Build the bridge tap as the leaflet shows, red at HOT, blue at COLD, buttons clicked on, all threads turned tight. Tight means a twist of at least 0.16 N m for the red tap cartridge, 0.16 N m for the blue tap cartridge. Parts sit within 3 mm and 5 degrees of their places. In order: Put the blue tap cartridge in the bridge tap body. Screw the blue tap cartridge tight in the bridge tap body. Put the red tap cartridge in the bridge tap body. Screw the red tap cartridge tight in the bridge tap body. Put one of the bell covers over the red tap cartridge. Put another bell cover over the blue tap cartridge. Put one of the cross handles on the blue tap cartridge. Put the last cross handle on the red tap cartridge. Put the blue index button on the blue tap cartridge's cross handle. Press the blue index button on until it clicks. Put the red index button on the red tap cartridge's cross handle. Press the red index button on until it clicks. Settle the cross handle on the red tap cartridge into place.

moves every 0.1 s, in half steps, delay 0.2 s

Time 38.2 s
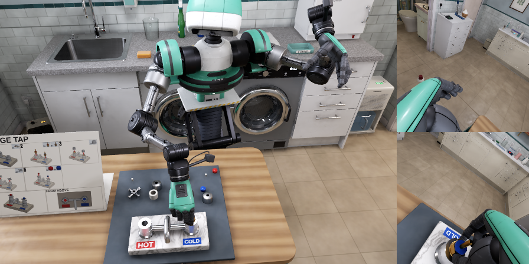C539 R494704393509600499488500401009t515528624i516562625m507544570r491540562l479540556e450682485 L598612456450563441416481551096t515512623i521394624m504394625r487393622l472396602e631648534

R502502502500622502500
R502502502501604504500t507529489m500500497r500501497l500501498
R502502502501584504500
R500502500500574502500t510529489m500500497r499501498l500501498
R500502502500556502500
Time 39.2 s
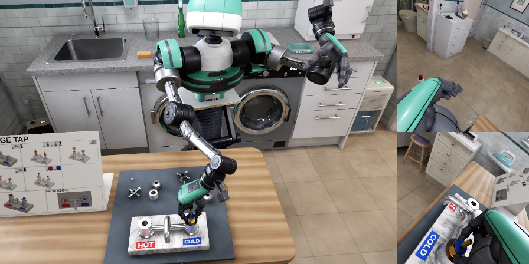C539 R494704393500600491401499490009t513529624i518562625m507544563r490542556l478542551e483664478 L598612456450563441416481551096t515512623i521394624m504394625r487393622l472396602e631648534

R500500498502494500500t499500500i500499500m500499500r500499500
R499500496502470500500t499499500i500501500l500499501
R497500496502444500500t499499500i500501500e433562511
R498500500502428500500t500499500i500502500
R498498500502414498500t500498500i500502500
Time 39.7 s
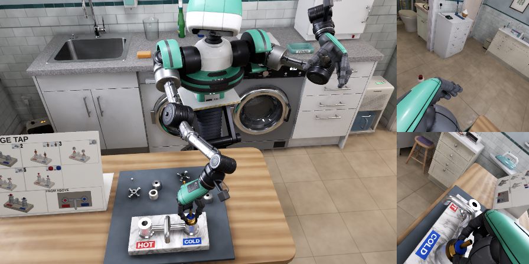C539 R494704393501600491403499476012t513526624i518564626m507544563r490542556l478542551e476671478 L598612456450563441416481551096t515512623i521394624m504394625r487393622l472396602e631648534

R498498500502396498500t501497500i499505500m500500504r500499502l500500501
R498498498502386498500t501497500i498505500m500500506r500499506l500499503e397536528
R500498498500382500500t502498500m500501507r500499505
R500498498500382498500t501500500i498502500m499500506l501498505
R502498498502382498500m499500505r500500502l501499504
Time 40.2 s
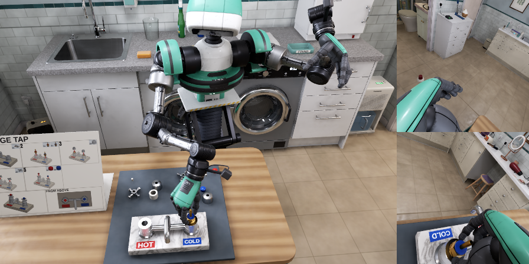C539 R494704393507600497456500410019t514522624i517570626m507544567r490541560l478541553e452682484 L598612456450563441416481551096t515512623i521394624m504394625r487393622l472396602e631648534

R501496496502384498500r500500502l500500503
R501494496501386496500m500500502r500500502l501500502
R500494498499420496500r500500502
Rr500500502l501500501
R502498500500492498500r500500502l500500501
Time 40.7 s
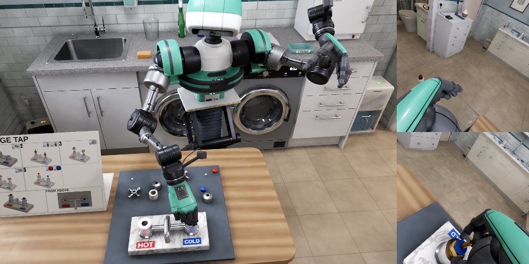C539 R494703393506600505553501415020t515523624i515571626m506544573r490540563l479539558e445678484 L598612456450563441416481551096t515512623i521394624m504394625r487393622l472396602e631648534

hold
R500498500500500498500
hold
Rt500502500i500498500
R500500500500484500500t500505500i500494500
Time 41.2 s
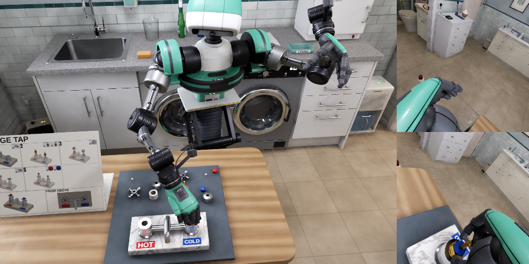C539 R494703393507600505559500419020t515523624i515571626m506544574r490540566l479539559e446677484 L598612456450563441416481551096t515512623i521394624m504394625r487393622l472396602e631648534

R500500498500464500500
R500502498500466500500t500504500i500494500
Rt500499500i500494500
R500502500t500499500i500494500
R500502500500504500500t500504499i500496499
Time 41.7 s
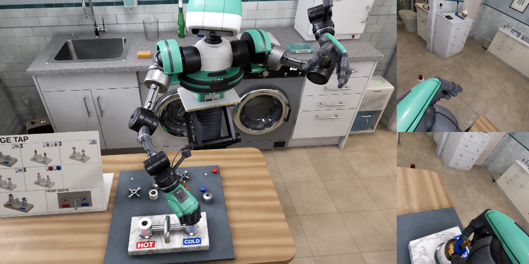C539 R494703392506600506573500432013t515526624i515565626m506544574r490540566l479539559e448675481 L598612456450563441416481551096t515512623i521394624m504394625r487393622l472396602e631648534

R498502502500534500500t501516496i502486495m500500498r500500498l500500498
R496502503500574502500t502527491i504477490m500500497r500500497
R496502503500600502500t504531489i505473488m500500497l501500497
R498502502498606500500t504529489m500500497r500500497
R498502502498606500500t504529489i505472487m500500497r500500497l501501498
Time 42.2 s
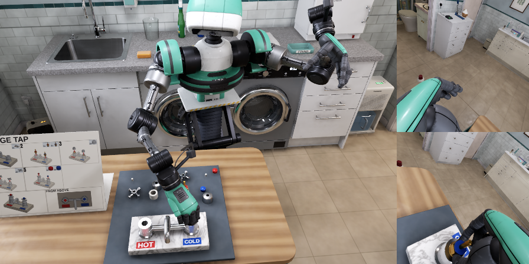C539 R494704392507600504546501411010t514528624i515562625m506544572r490540563l478539558e445680485 L598612456450563441416481551096t515512623i521394624m504394625r487393622l472396602e631648534

R500502502500606500500m500500497l501501498
R500502502500606500500t505529489m500500497r500500497l500500498
R502502502500606502500m500500497l500500498
R502502502500606502500
R502502502500606502500t508529489m500500497r499501498l500501498
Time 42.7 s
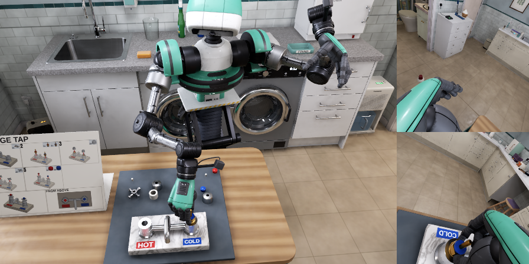C539 R494704393508600496454500411009t512528624i518562625m506544567r491540560l479540554e457682484 L598612456450563441416481551096t515512623i521394624m504394625r487393622l472396602e631648534

R502502502500596502500
R502502502500582502500
R502502502500572502500t510529489m500501498r500501499l500501499
R502500502502546500500
R502500500502518500500
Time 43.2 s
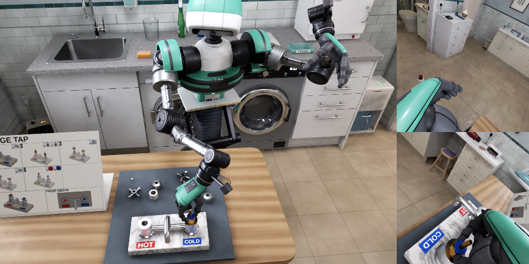C539 R494704393502600491403500475009t512529624i518562625m506544564r490541557l478541552e480668478 L598612456450563441416481551096t515512623i521394624m504394625r487393622l472396602e631648534

Rr500501499
R500502500500500500500
hold
hold
R502500498t507524492i502477490
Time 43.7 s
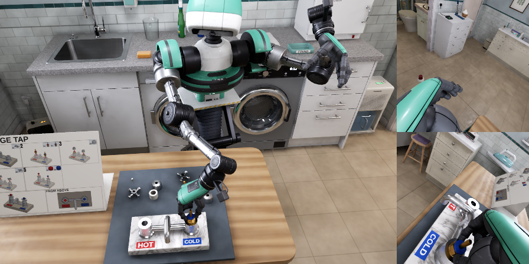C539 R494704394500600491401499489010t514528624i518562625m506545562r490542556l478542551e482665478 L598612456450563441416481551096t515512623i521394624m504394625r487393622l472396602e631648534

R500498498502494500500t503509498i500491497
R499498496502470500500t500499500i501500500e462532503
R497498496502444498500t500499500i501501500
R498498498502428498500t500499500i501501500
R498500500502412500500t500499500i500502500
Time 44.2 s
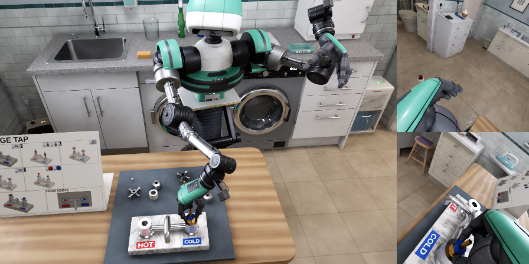C539 R494704393501600491403499476013t514526624i517563626m506545562r490542556l478542551e475671478 L598613456450563441416481551096t515512623i521394624m504394625r487393622l472396602e631648534

R500500498502396500500t499496500i500505500m500500501r500500501l500500501
R500500498502386500500i499506500m500499505r500500503e399534527
R498498498502384498500t500497500i498505500m500498507r500499503l501497503
R500498498502382498500t501500500i498502500m500498508r500498507l500499503
R501498496502382498500t501501500m500500506l500499503
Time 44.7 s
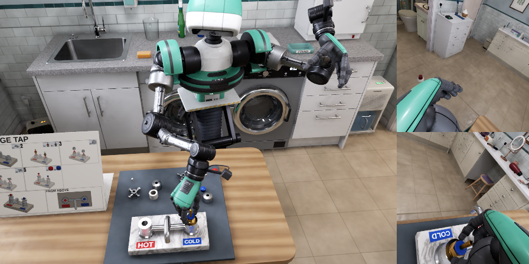C539 R494704393506600496456500410020t514522624i517570626m506544565r490542558l478542552e452682484 L598612456450563441416481551096t515512623i521394624m504394625r487393622l472396602e631648534

R501498496501382496500m500501504r500500504l500500502
R501496496501386496500t500501500m500500502r500500502
R502496498499422496500m500500502r500500502l500500502
R502496498497466496500
R502498500
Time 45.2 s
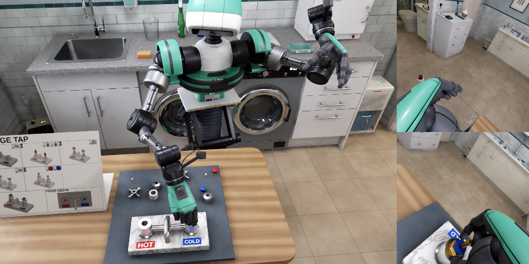C539 R494703392506600505553501415019t515522624i516571626m506543573r490540564l478540556e445677484 L598612456450563441416481551096t515512623i521394624m504394625r487393622l472396602e631648534

Rl501500502
R500498502500498498500t500502500i499497500l501499502
R500500502502484500500t500505500i499494500
R502502500502468500500t500505500i500494500
R502502500500472500500t500505500i500493500
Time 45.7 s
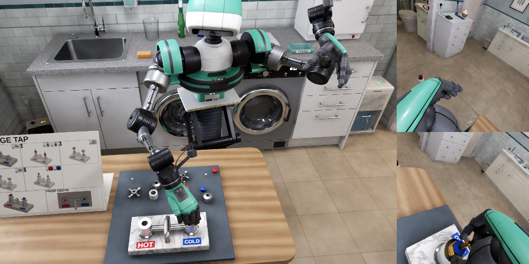C539 R494703393507600505561500420018t515524624i515570626m506543574r490540566l479539559e446677483 L598612456450563441416481551096t515512623i521394624m504394625r487393622l472396602e631648534

R500502500500486500500t500499500i501493500
R500502500i501493500
R500502500500504500500t500510498i501490497m500500499
R498504502500534500500t502522493i503481492m500500497r500500497l500500498
R496504503500574500500t503532488i505472486l501500497
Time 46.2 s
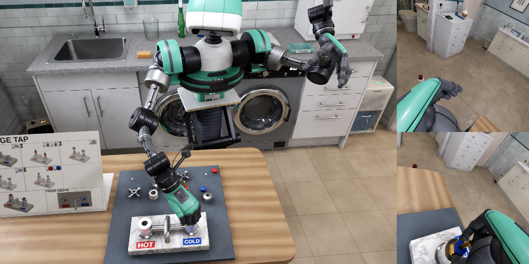C539 R495704392505600506572500431013t515525625i515562627m506543574r490540566l479539559e448675482 L598612456450563441416481551096t515512623i521394624m504394625r487393622l472396602e631648534

R496502503500598500500t504532488m500500497r500500497
R496502503498606500500t504530489m500500497r500500497l501501497
R498502502498606502500t505529489i504471487m500500497r500500497
R498502502500606502500t506529489m500500497r500500497l500500498
R499502504500606502500m500500497r500500497l500500498
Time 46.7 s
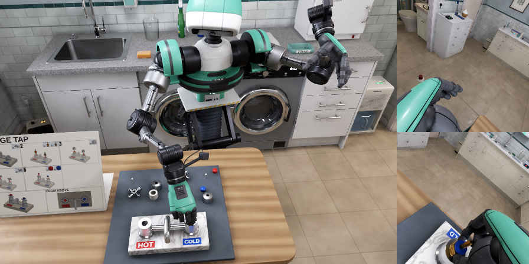C539 R494704393509600501509500400009t513528624i517562626m506544570r490540562l479540556e446682486 L598612456450563441416481551096t515512623i521394624m504394625r487393622l472396602e631648534

R499502504500606502500
R501502504500606502500i505472487m500500497r500501497l500501498e583474475
R501502504500604502500
R501500504500596502500
R501500504500584502500m500501498r499501499l500501499
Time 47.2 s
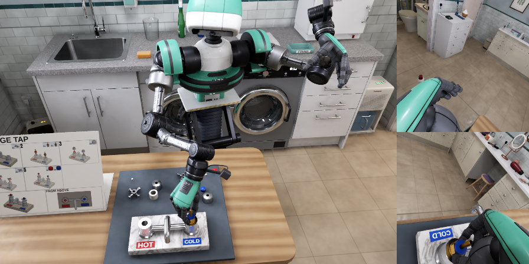C539 R494704393506600493424500434009t515528624i516562625m507544565r491541558l479540553e466678481 L598612456450563441416481551096t515512623i521394624m504394625r487393622l472396602e631648534

R501500504500572502500
R501500504500544502500
R500500502500518502500r500502499
hold
hold
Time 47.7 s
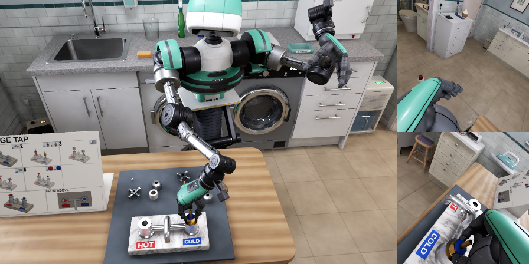C539 R494704393501600491401500489010t515528624i516562625m507545563r490542556l478541551e482664477 L598613456450563441416481551096t515512623i521394624m504394625r487393622l472396602e631648534

Rt503523493i504478492
R498498502500494500500t501508498i501492498
R498498498500468500500t500499500i499500500r500499500
R499498496500440500500t499499500i499501500
R499498496500424500500t499498500i500501500
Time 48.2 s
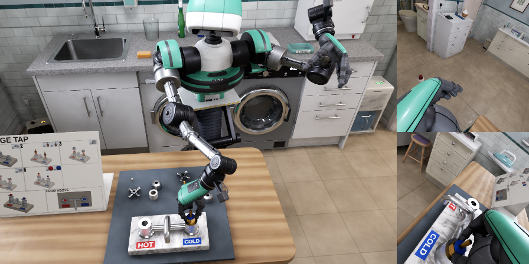C539 R494704393501600491401500486011t516528624i516563626m507545563r490543556l478541551e479668478 L598612456450563441416481551096t515512623i521394624m504394625r487393622l472396602e631648534

R498498498502408498500t499498500i500502500e404554521
R498498498502392498500t499495500i500506499m500500502r500500501l500499501
R500498498500384500500t499495500i500506499m500500504r500499502l501498503
R500498498500384498500m500500506r500499506l500498505
R500498498502384498500t500501500i500502500m500500506r500499504
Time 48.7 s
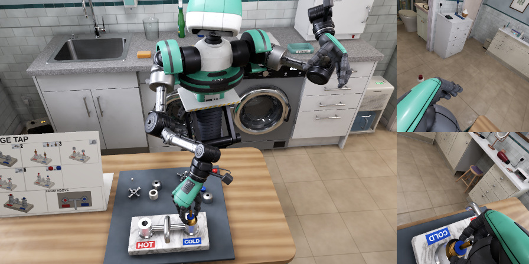C539 R494704393506600496442500418019t516522624i515568626m507545564r490542557l478541552e456681483 L598612456450563441416481551096t515512623i521394624m504394625r487393622l472396602e631648534

R501498496502384498500m500500506l500500502
R501498496499384496500i500499500m500499505r500500502l501500502
R501494496499392496500
R500494498499432496500r500500502
R502496498499474496500r500500502l500500502
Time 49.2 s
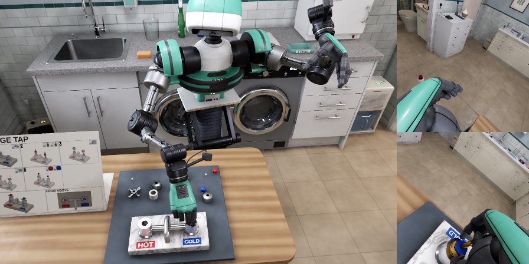C539 R494704393506600504542501409020t515522624i515571625m507544573r490541562l479539557e445679484 L598612456450563441416481551096t515512623i521394624m504394625r487393622l472396602e631648534

hold
R500498500r500500502
R500498500500500500500t500503500i500498500r500499502
R500500500500492500500t500505500i500495500
R500502500500484500500
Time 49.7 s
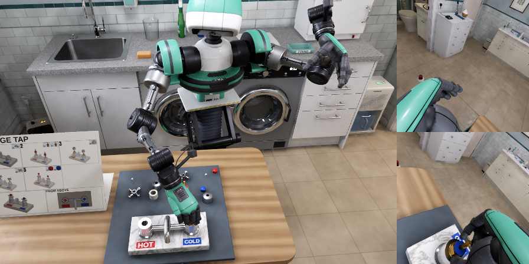C539 R494703393506600505559500420019t516523624i515570625m507543574r490541565l479539559e445677483 L598612456450563441416481551096t515512623i521394624m504394625r487393622l472396602e631648534

R500502500500486500500t500505500i500495500
R500502500t499500500i500495500
R498502500i500495500
R498504500500508500500i500495500
R498504500500542500500t500509498i500494498
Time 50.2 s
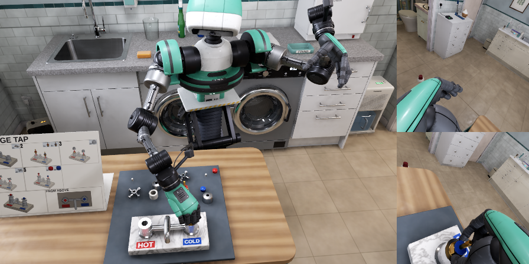C539 R494704393506600505566500425013t515526625i515564626m507543574r490540566l479539559e446676483 L598612456450563441416481551096t515512623i521394624m504394625r487393622l472396602e631648534

R496502501500580500500t502520494i503484494m500500498r500500498l500500498
R498500502500600500500t504530490i505475489m500500497r500500497l501500497
R498500502500604500500t504531489i505473488m500500497
R500500502500604500500m500500497r500500497l501501497
R500500502498604502500m500500497r500500497e551498485
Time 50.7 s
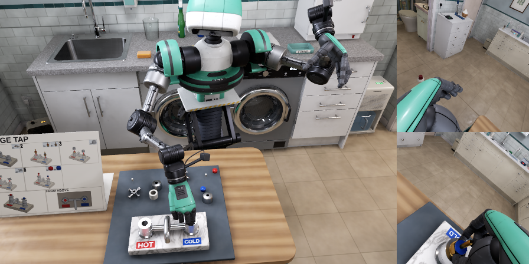C539 R494704393509600501506500400009t515528624i515562625m507544571r490540563l479539557e446682486 L598612456450563441416481551096t515512623i521394624m504394625r487393622l472396602e631648534

R500500502500604502500i505473488m500500497l500500498
R500500502500602502500m500500497r500500497l500500498
R500500502500588502500
R500500502500572502500t506530489m500500497r500501497l500501498
R500500502500564502500
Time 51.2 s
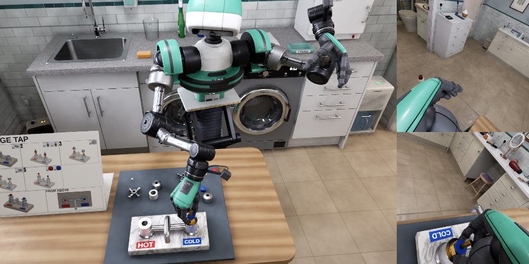C539 R494704393506600493426500433009t511529624i517562625m507544567r491540559l479540553e463679481 L598612456450563441416481551096t515512623i521394624m504394625r487393622l472396602e631648534

R498498502500564502500t511529489m500500497l500501498
R498498502500564500500t513529489m500501498r499501499
R501498504500560500500t515530489m500501498l500501499
R501498504500538502500
Rt518530489r500501499
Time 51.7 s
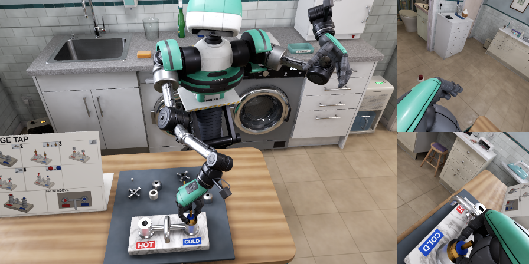C539 R494704393502600491402500483009t507529623i518561625m507545563r490541557l478541551e480667478 L598613456450563441416481550096t515512623i521394624m504394625r487393622l472396602e631648534

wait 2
Rt510516496i501486495
Rt499500500i500499500
R499496504t500499500i500501500
R498492502t500498500i499502500
R500480502t501498500i500502500
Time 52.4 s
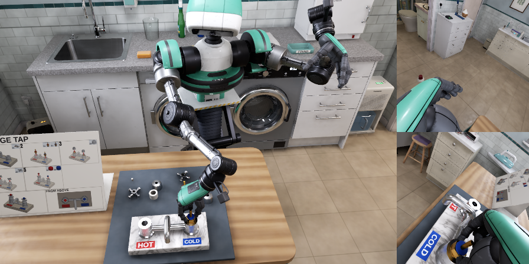C539 R494704393500600491401499489011t506528624i519563626m507545563r490542556l478542551e483664477 L598613456450563441416481551096t515512623i521394624m504394625r487393622l472396602e631648534

R502464502500498498500t501498500i500502500
R501452506497484496500t504493500i499508500m500499504r500499504l500499503
R498446512495468495500t505490500i498512499m500499506
R493460521491454493500t506492501i498510500m500500506r500497505l501498506e415566511
R490480530489444491500i498505500m499500506r500499505e402574525
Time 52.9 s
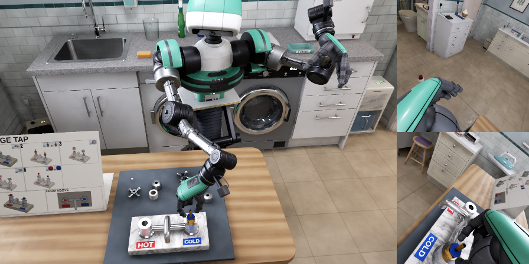C539 R494696394502599490402500482019t509522624i518569626m507544565r490541558l478541552e477668477 L598612456450563441416481551096t515512623i521394624m504394625r487393622l472396602e631648534

R489500538487436490500t503499500i499502500m499500505r500500504l500500503e400576537
R491504539486432488500m500499504r500501503l500500502e399568547
R491508541486430488500r500500502l500500502
R491510539489430491500m500500501r500500502
R493510539491430495500
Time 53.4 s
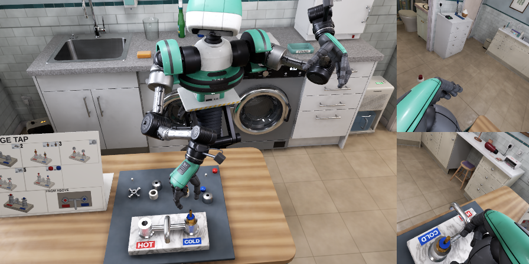C539 R492693402518597484426503433029t514516624i515577625m506543573r490540565l478540558e451686487 L598612456450563441416481551096t515512623i521394624m504394625r487393622l472396602e631648534

R493510539492430499500
R493512539494430503500
R495514539497430508500
R497516537500430514500
R497516537500430518500
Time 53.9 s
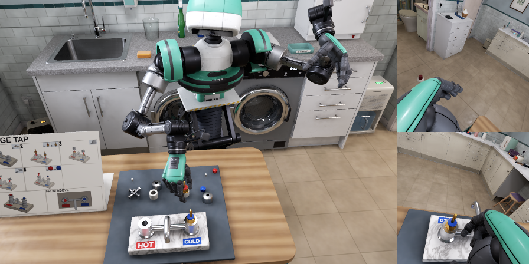C539 R491696413526596492480497402029t515516624i515577625m506544574r490540566l479540559e432690499 L598612456450563441416481551096t515512623i521394624m504394625r487393622l472396602e631648534

R496518543501430520500
R495518553500432518500e454478520
R492520564500440514500
R491518570499452510500
R491512556501470504500
